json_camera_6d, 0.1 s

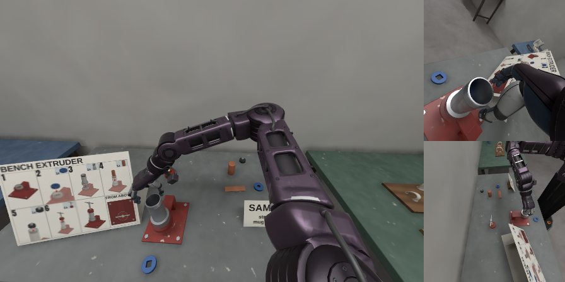R -203 181 462, 0 80 60, -95 18 -25, 57, tips 13 5 104, 19 74 105, 6 75 106, -9 34 56, -18 33 50. Base. Camera 614, 0 -80 -60
{"arm": {"position": [-0.203, 0.181, 0.462], "rotation": [0.307, 0.567, -0.765, -0.952, 0.184, -0.246], "gripper": 0.057, "thumb": [0.013, 0.005, 0.104], "index": [0.019, 0.074, 0.105], "middle": [0.006, 0.075, 0.106], "ring": [-0.009, 0.034, 0.056], "little": [-0.018, 0.033, 0.050]}, "base": [0.000, 0.000, 0.000]}

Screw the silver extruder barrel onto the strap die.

{"arm": {"position": [-0.185, 0.193, 0.446], "rotation": [0.356, 0.556, -0.751, -0.934, 0.212, -0.286], "gripper": 0.059, "thumb": [0.011, 0.004, 0.104], "index": [0.019, 0.075, 0.105], "middle": [0.006, 0.075, 0.106], "ring": [-0.009, 0.034, 0.055], "little": [-0.018, 0.033, 0.050]}, "base": [0.000, 0.000, 0.000]}
